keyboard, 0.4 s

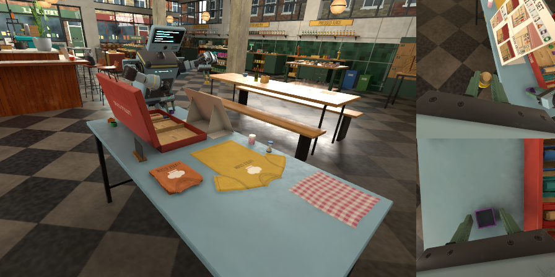R -295 560 1791, 28 93 -23, -64 0 -77, 60. L 2 298 1939, 23 74 -63, -94 0 -33, 25. Base. Camera 588, 2 41 91, 100 -4 0

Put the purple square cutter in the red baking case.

R> f7 L> x14
